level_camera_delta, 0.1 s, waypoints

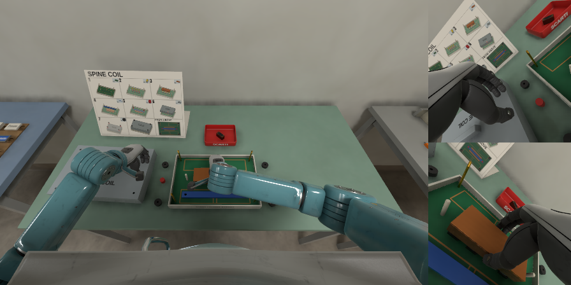R 4 603 294, 0 100 0, -1 0 100, 50, tips 16 15 124, 24 80 125, 7 80 125. L -253 540 295, 0 100 0, -1 0 -100, 34, tips 15 -22 124, 24 -71 125, 7 -71 125. Base. Head 0 53. Camera 667, 0 80 60, 100 0 0

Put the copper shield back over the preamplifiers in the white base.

R500513500500502500485t500524495i499488498m500487497 L501500500500500500499t500500500i500499500m500500500 B500500500 E497502
